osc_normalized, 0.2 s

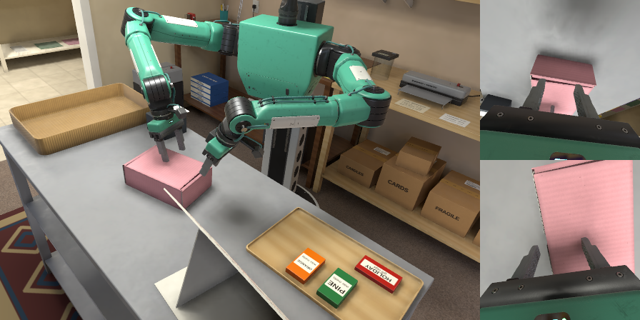R 648 -96 912, -1 24 -97, 100 -1 -2, 72. L 692 69 945, -1 -43 -91, 100 -1 0, 50. Base. Camera 1412 532 1528, -75 -38 -55, -49 87 6

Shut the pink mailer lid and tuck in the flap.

[-0.005, 0.003, -0.002, -0.002, 0.005, 0.003, -0.31, -0.285, 0.016, 0.100, -0.010, -0.023, -0.014, 0.15, 0.000, 0.000, 0.000]
